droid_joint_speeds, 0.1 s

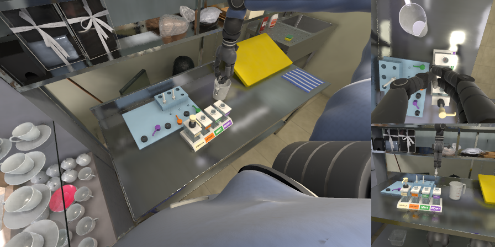R joints 122 65 -122 113 -82 10 -59, 662 -481 317, 2 0 -100, -97 -25 -2, 0, tips 0 -9 176, 15 6 176, -15 17 178. Torso joints 845. Head -24 53. Camera 123 -39 802, 55 -23 -80, -40 -92 0

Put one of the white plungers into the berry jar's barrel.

[0.42, 0.21, -0.44, 0.21, 0.04, 0.00, -0.05, 1.00, 0.000, 0.000, 0.000, 0.000, 0.000, 0.000, 0.000, 0.000, 0.000, -0.012, 0.00, 0.00]
